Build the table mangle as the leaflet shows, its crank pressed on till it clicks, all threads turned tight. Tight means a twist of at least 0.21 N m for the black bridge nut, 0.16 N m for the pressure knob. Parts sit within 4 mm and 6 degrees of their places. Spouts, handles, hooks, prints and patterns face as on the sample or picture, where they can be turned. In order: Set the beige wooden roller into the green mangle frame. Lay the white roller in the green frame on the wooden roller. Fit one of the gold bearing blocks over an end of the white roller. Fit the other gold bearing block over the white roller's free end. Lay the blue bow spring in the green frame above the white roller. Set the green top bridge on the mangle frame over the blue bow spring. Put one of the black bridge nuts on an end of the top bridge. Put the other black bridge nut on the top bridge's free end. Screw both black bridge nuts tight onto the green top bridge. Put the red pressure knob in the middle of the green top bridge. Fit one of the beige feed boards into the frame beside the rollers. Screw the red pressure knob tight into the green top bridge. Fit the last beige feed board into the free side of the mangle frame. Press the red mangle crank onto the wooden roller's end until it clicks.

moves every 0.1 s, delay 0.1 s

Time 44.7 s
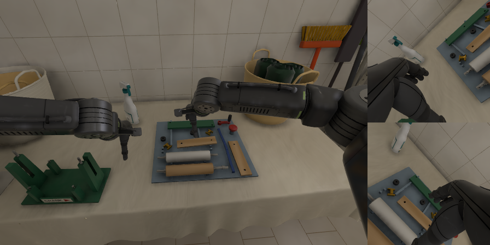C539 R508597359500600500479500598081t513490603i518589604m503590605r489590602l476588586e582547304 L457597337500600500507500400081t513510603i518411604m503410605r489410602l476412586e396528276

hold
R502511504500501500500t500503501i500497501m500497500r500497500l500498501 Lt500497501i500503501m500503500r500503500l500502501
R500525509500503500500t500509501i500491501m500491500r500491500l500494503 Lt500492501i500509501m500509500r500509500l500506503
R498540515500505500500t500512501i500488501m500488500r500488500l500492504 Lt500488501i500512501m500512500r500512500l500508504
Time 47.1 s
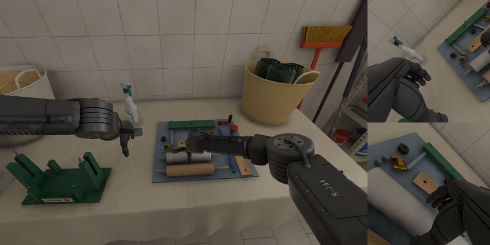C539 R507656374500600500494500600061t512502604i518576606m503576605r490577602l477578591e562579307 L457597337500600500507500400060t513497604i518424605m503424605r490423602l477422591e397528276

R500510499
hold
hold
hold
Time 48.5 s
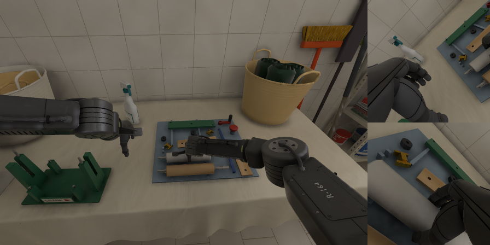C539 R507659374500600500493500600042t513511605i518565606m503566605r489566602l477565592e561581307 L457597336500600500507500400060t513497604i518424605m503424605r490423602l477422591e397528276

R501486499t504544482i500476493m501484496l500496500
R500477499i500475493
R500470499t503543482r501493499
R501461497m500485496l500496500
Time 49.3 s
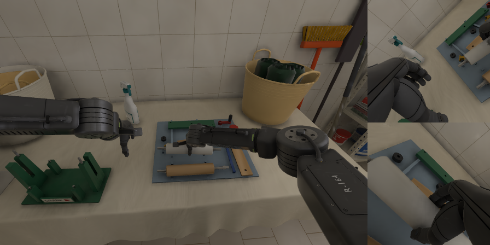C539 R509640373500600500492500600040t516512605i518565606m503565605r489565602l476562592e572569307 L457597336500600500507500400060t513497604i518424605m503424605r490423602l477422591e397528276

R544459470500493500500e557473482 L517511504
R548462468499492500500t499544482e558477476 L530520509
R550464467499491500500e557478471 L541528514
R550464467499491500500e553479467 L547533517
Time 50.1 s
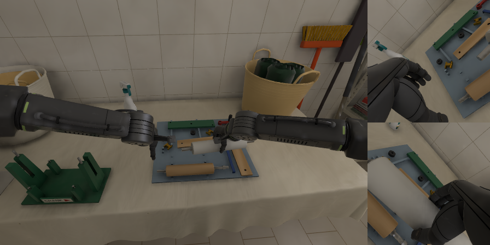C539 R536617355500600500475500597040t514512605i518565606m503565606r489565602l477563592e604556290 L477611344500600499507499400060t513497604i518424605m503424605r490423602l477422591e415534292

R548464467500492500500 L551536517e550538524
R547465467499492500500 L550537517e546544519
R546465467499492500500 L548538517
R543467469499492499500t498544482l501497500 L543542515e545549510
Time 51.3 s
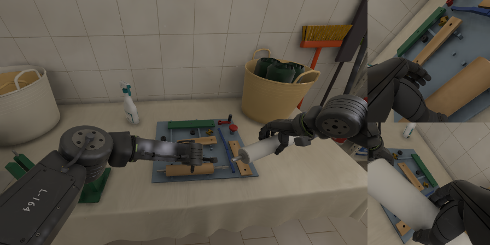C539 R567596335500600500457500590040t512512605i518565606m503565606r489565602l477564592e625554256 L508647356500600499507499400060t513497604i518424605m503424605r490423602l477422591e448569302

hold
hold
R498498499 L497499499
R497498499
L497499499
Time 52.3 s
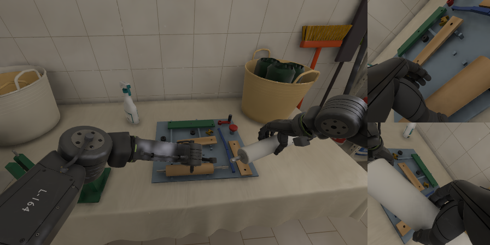C539 R566596335500600500457500590040t512512605i518565606m503565606r489565602l477564592e625554256 L508647356500600500507500400060t513497604i518424605m503424605r490423602l477422591e448569303

Rt501544481i499477493l501497500 L497517500
L497523499e500524494
L497523499500501500500
L497520499
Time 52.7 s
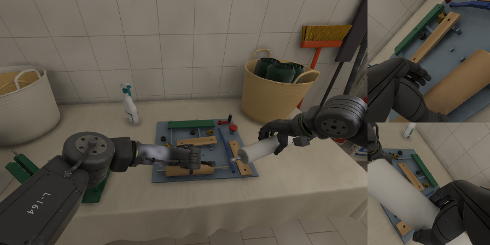C539 R566596335500600500457500590040t512512605i517564605m503565606r489565602l477564592e625554256 L507653356500600500506500400060t513497604i518424605m503424605r490423602l477422591e448572302

L498516498
L499509498
hold
L499501499
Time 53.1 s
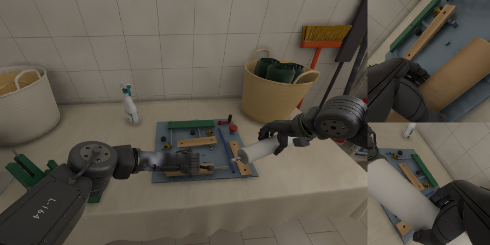C539 R566597335500600500457500590040t512512604i517564605m503565606r489565602l477564592e625554256 L507658356500600500506500400060t513497604i518424605m503424605r490423602l477422591e449578301

hold
hold
hold
Lt500493500i500506500m500506500r500506500l500509501
Lt500488500i500512500m500511500r500511500l500514501
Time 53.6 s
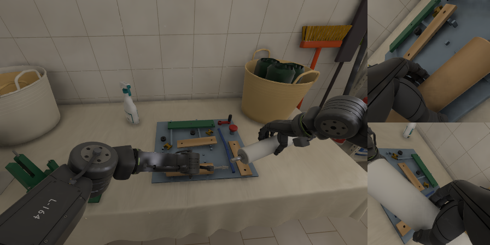C539 R566597335500600500457500590040t512512604i517564605m503565606r489565602l477564592e625554256 L507659356500600500506500400060t513497604i518424605m503424605r490424602l477422591e449579300

Lt500487500i500512500m500512500r500512500l500514500
Rt502544482l500497500 Lt500493500i500512500m500512500r500512500l500510500
Lt500493500i500503500m500501500r500503500l500501500
Lt502474495i500510498m500503499r500502499
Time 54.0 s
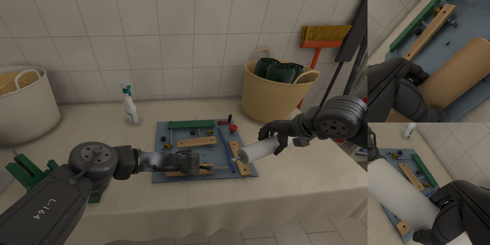C539 R566597335500600500457500590040t512512604i517564605m503565606r489565602l476564592e625554256 L507659356500600500506500400043t513491605i518436606m503436606r489435603l476437592e449578300

Lt504458486i499517495m500506497r500504499
Lt504456483i499521495m500510497l501503500
L499493499t504456481i499524493m500513496
R499497499 L499485499t504456482i500525493r501506499
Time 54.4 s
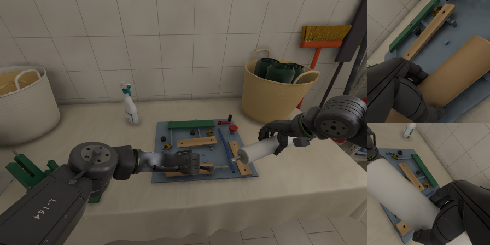C539 R566597335500600500457500590040t512512605i517564605m503565606r489565602l476564592e625554256 L507659356500600500505500400040t513487605i517435605m503434605r489434602l477435592e449578301

L499476499t504457482
L499467499m501514497r501506499
L498456498e491473506
L496444499500501500500e486465506
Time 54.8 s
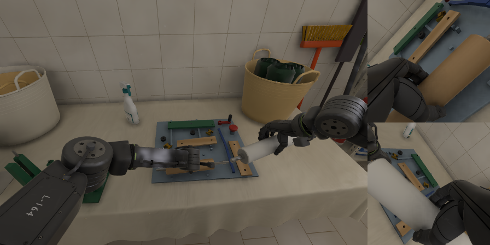C539 R567597334500600500457500590040t512512605i517564605m503565606r489565602l476564592e625554256 L507652356500600500506500400040t515487605i518435605m503435605r490435602l477436592e447575301

L493435500500503499500e481459505
L488431501500505500500t501457481l500503500e475457502
Re499498502 L482430501500506500500e472458499
L479430501500507500500e469460496
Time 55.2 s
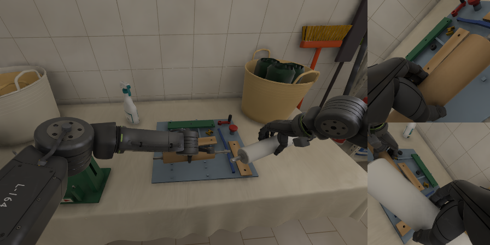C539 R567597334500600500457500590040t512512605i517564605m503565606r489565602l476564592e625554256 L504632357500600500503500400040t515487605i518435605m503435606r490435602l477437592e440563303

L478429502500508500500t500457482l501503500e469460493
L478429502500509500500e471462491
L480433502500508500500e475465490
L482442501500507500500e481472491
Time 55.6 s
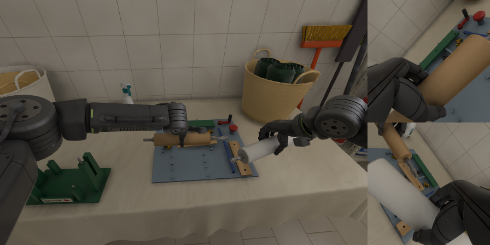C539 R567597334500600500457500590040t512512605i517564605m503565606r489565602l476564592e625554256 L498610358500600501494501400040t515487605i518435605m503435606r490435602l477437592e430550301

L486456500500505500500e485480492
Lt499456482e493490496
L495487499
hold
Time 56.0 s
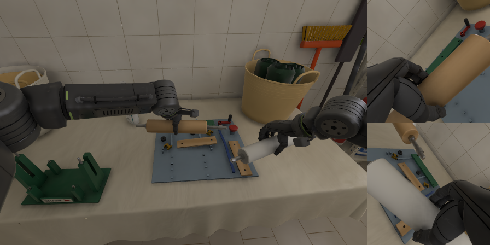C539 R567597335500600500457500590040t512512605i517564605m503565606r489565602l476564592e625554256 L494597358500600501488501401040t514487605i518435605m503435606r490435602l477436592e424542298

hold
hold
L499497498
hold
hold
L500498497
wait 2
L499497498t499456482m501513496l501503500
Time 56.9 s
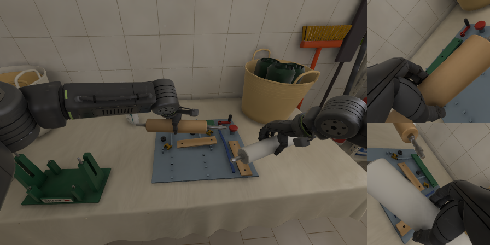C539 R567597334500600500457500590040t512512605i517564605m503565606r489565602l476564592e625554256 L494597358500600500488500401040t514487605i518435605m503435606r490435602l477436592e424542298

hold
hold
B500503501
B501511505
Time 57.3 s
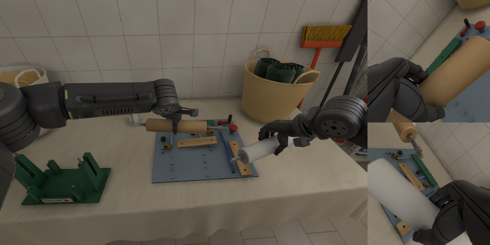C539 R567597334500600500457500590040t512512605i517564605m503565606r489565602l476564592e625554256 L494597358500600500488500401040t513488605i518435605m504435606r490434602l477436592e424542298

B501522510
R494496498500500499500 B501533516
B501544520
B501552524
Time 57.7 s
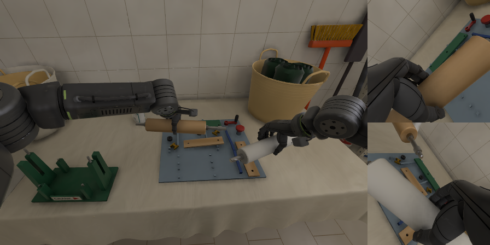C539 R565597334499600500457500590040t512512605i517564605m503565606r489565602l476564592e623554256 L493597358499600500488500401040t513488605i518435605m504435605r490434602l477435592e421542298

B502559527
B502563530
B501566531
B501566531
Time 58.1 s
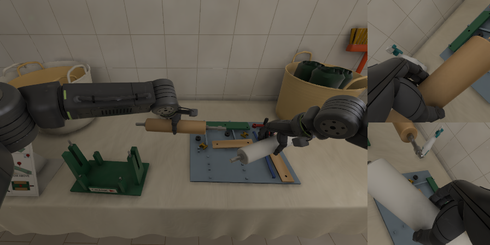C539 R566597334500600500457500590040t512512605i517564605m503565606r489565602l476564592e625554256 L493597358500600500488500401040t512488605i518435605m504435605r490434602l477435592e423542298

B501564530
B502560528
B501555525
B501547522
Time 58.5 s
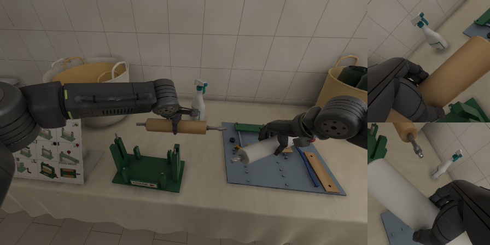C539 R567596334500600500457500590040t512512605i517564605m503565606r489565602l476564592e626554255 L494597358500600500488500401040t512488605i518435605m504435605r490434602l477435592e425542298

B501538518
B501527513
Lt502456481i499524493l500503500 B501515507
hold
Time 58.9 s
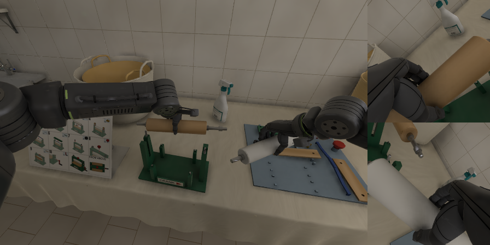C539 R567596334501600500457500590040t512512605i517564605m503565606r489565602l476564592e627554256 L495597358500600500488501401040t512488605i518435605m504435605r490434602l477435592e426542298

hold
hold
hold
hold
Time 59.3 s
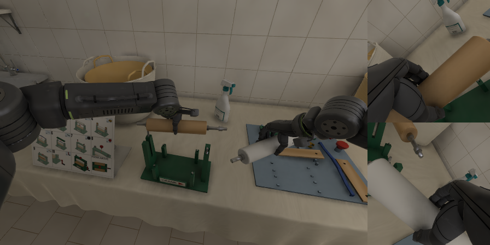C539 R567597334500600500457500590040t512512605i517564605m503565606r489565602l476564592e625554256 L494597358500600500488500401040t512488605i518435605m504435605r490434602l477435592e424542298

hold
hold
hold
R500497498 L499509500500504501500
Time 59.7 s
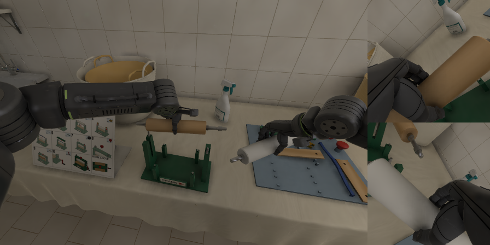C539 R567597334500600500457500590040t512512605i517564605m503565606r489565602l476564592e626554256 L494597358500600500488500401040t512488605i518435605m504435605r490434602l477435592e425542298

L497522502500507501500
L496531503500509501500
L496533503500508501500
L498531501
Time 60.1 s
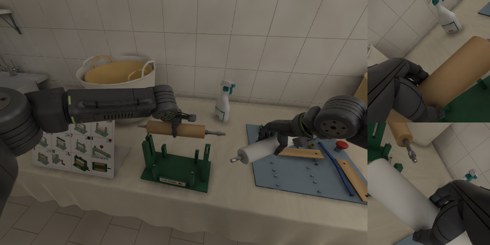C539 R566597334500600500457500590040t512512605i517564605m503565606r489565602l476564592e625554256 L493603359499600500482500402040t512488605i518435605m504435605r490434602l477435592e424545299

L499529499501503500500e503517503
L499527498e504516503
L499525498e505514503
L498517498e504509502
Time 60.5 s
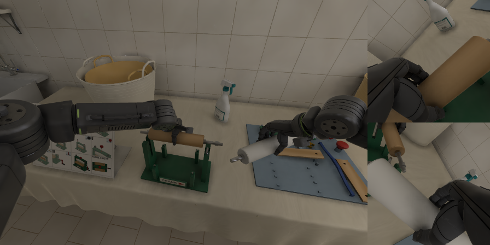C539 R567597334500600500457500590040t512512605i517564605m503565606r489565602l476564592e625554256 L493614360498600501478500403040t512488605i518435605m504435605r490434602l477435592e424551299

hold
L499501498500500500500t503456481
hold
L499497498
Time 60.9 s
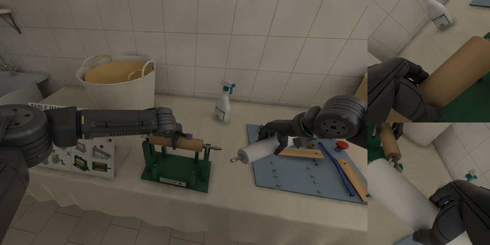C539 R566596334500600500457500590040t512512605i517564605m503565606r489565602l476564592e625554256 L493619360498600501477500403040t513488605i518435605m504435605r490434602l477435592e425553300

hold
hold
L498499499500501500500
L498501500
L499503500
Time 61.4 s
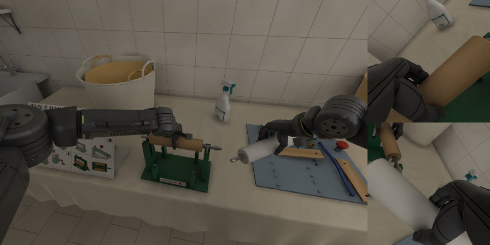C539 R566596334500600500457500590040t512512605i517564605m503565606r489565602l476564592e625554256 L493619360498600500477500403040t513488605i518435605m504435605r490434602l477435592e425553300

L499505499500501499500
L499509498
L499513498
L499518498
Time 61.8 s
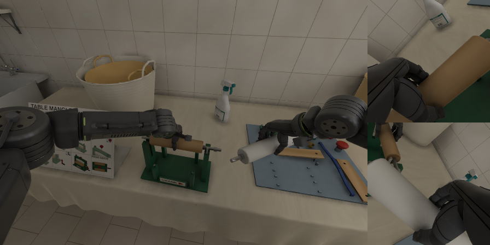C539 R566596334500600500457500590040t512512605i517564605m503565606r489565602l476564592e625554256 L493621360498600500476500403040t513488605i518435605m504435605r490434602l477435592e425555300

L499522498500500500500
Ri501478494m502485495r500494499l501497500 L499524498
L499524498
L499524498
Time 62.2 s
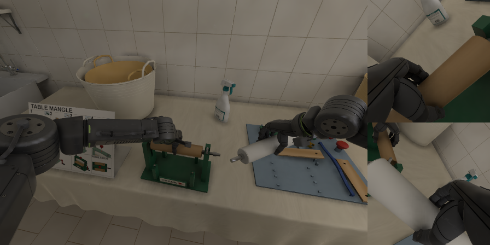C539 R566596334500600500457500590040t512512605i517564605m503565606r489565602l476564592e625554256 L493629360499600500476500403040t513488605i518435605m504435605r490434602l477435592e426560300

L499524498e509515502
L499525498e508515501
L499524498e507514500
L499522498e507515500
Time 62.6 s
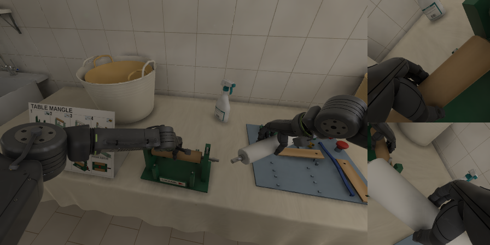C539 R566596334500600500457500590040t512512605i519564605m505565605r489566602l477564592e625554256 L493638360498600500476499403040t513488605i518435605m504435605r490434602l477435592e428565300

L499519498e507513500
L499515498e506512500
L499510498e505508500
hold
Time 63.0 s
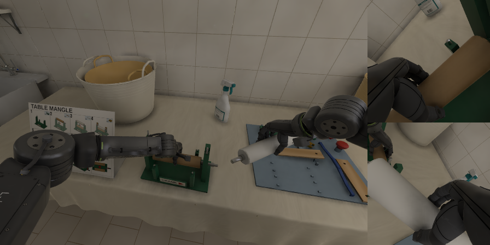C539 R566596334500600500457500590040t512512605i519564605m505565605r489566602l477564592e625554256 L493645360498600500476499403040t513488605i518435605m504435605r490434602l477435592e429570300

hold
L499498498
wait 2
L499499498t501476494i499513498m500507498r500503500l501502500
Lt500499500i500501500m500501500r500501500l500500501
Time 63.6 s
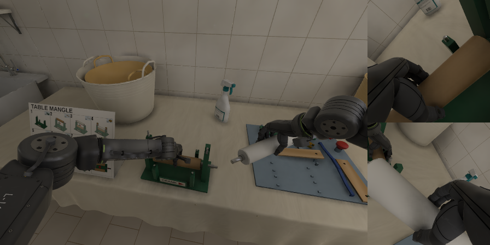C539 R566597334500600500457500590040t512512605i519564605m505565605r489566602l477564592e625554256 L493648360498600500476500403040t513488605i518435605m504435605r490434602l477435592e430571300

Lt500501500i500499500m500499500r500499500l500499500
Rt503544482m499486495 Lt500501500i500498500m500498500r500498500l500498500
Lt500501500i500498500m500498500r500497500l500497499
Lt500501500i500498500m500497500r500497500l500497500
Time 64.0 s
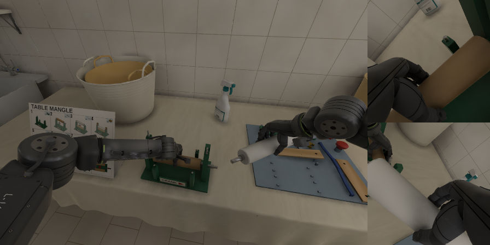C539 R566597334500600500457500590040t512512605i519564605m504565605r489566602l477564592e625554256 L493648361498600500476500403045t513491605i518433606m504433606r490432602l477434592e430571300

Lt500507499i500493500m500493500r500492500l500492500
Lt500509500i500488500m500488500r500488500l500491500
Lt500507500i500491500m500492500r500492500l500495499
Lt500502500i500497499m500497499r500498500l500497499
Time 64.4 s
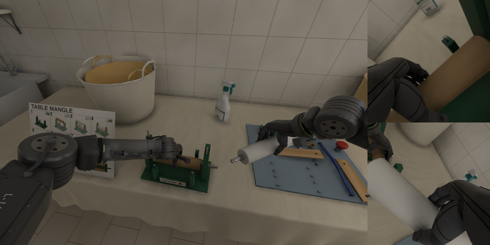C539 R566597335500600500457500590040t512512605i519564605m503565605r489566602l477564592e625554256 L493648361498600500476500403062t513498604i518423606m504423606r490422603l477424591e430571300

Li500502500m500502500r500502500
hold
Lt500499500
hold
hold
